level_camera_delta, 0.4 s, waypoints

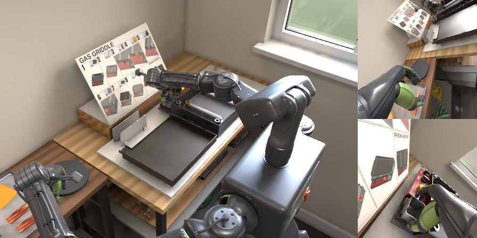R -19 969 1307, 7 99 10, 57 -12 81, 64, tips 15 7 125, 24 86 126, 7 86 126, -10 41 61, -22 40 56. L -343 874 688, -2 100 1, 9 1 -100, 36, tips 15 -22 124, 24 -72 125, 6 -73 125, -10 -40 66, -22 -39 59. Base. Camera 1929, 1 64 77, 100 -2 0

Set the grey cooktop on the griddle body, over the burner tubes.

R501451500500500500499t500501500i500499500m500500500r500501504l500500503 L500500500500500500501t500500500r500500499l500500499 B500500500
